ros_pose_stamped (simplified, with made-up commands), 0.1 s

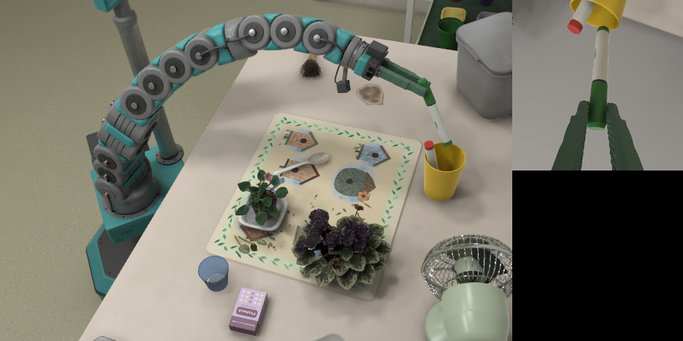R 505 665 994, 77 60 -24, -64 72 -27, 20. Camera 1307 101 1894, -63 15 -76, 35 93 -11
pose: {position: {x: 0.5055, y: 0.6646, z: 0.9943}, orientation: {x: -0.359, y: 0.700, z: 0.115, w: 0.606}}
gripper: {position: 0.0197}

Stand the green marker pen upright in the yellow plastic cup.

pose: {position: {x: 0.5249, y: 0.6559, z: 0.9956}, orientation: {x: -0.328, y: 0.709, z: 0.140, w: 0.608}}
gripper: {position: 0.0136}
